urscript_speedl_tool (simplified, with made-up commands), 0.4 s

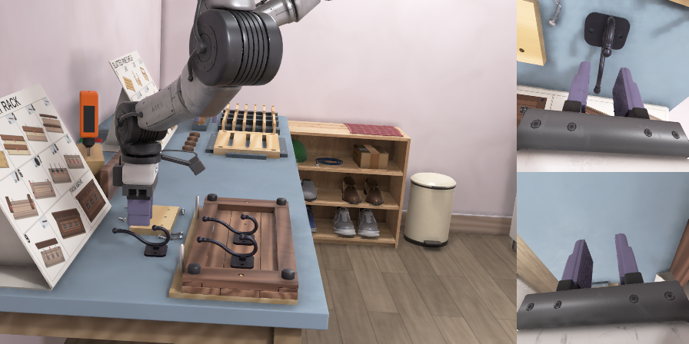R -110 283 1586, 0 100 0, -100 0 1, 31. L -191 393 1141, 0 100 0, 5 0 -100, 30. Base. Camera 462, 2 25 97, 100 -6 0

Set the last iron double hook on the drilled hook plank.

right: speedl(in_tool([0.000, 0.000, 0.000, 0.00, 0.00, 0.00]), a=5)
right: rq_move(172)
left: speedl(in_tool([0.000, -0.001, 0.108, 0.00, 0.00, 0.00]), a=5)
left: rq_move(173)
set_base([0.000, 0.000, 0.000])
